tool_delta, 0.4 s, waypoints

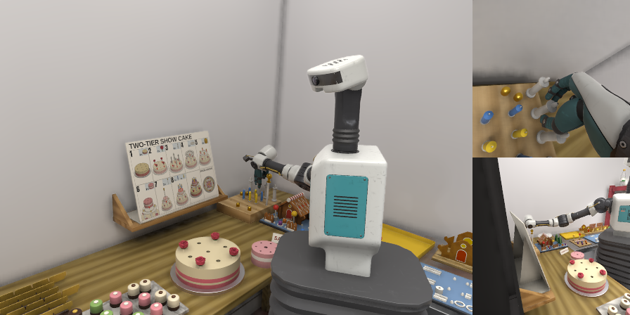R 137 581 1749, 0 100 6, -12 -6 99, 29, tips 16 25 125, 24 69 125, 7 69 125, -10 41 66, -21 39 59. Base. Camera 691, 1 25 97, 100 -4 0

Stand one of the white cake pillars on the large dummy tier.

R500500504500500500485t500507500i500492500m500492500r499500499l500500500 B500500500
